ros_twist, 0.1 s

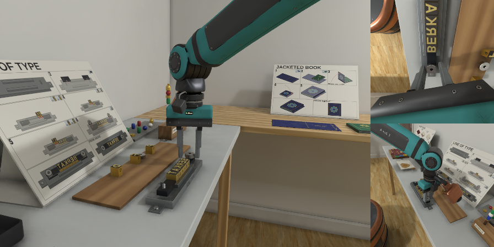R 569 -323 41, -1 0 -100, 95 33 -1, 32. Camera 330 274 262, 38 -90 -22, -92 -39 1

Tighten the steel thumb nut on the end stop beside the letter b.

twist: {linear: {x: 0.000, y: -0.004, z: 0.002}, angular: {x: -0.01, y: 0.02, z: 2.04}}
gripper: {position: 0.032}
